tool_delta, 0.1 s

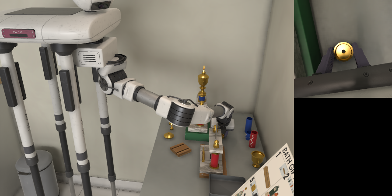R 374 838 1260, 8 90 43, 98 0 -17, 41. Base. Camera 856, -1 44 90, 100 3 0

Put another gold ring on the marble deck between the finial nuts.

R504500490500500500494 B500500500
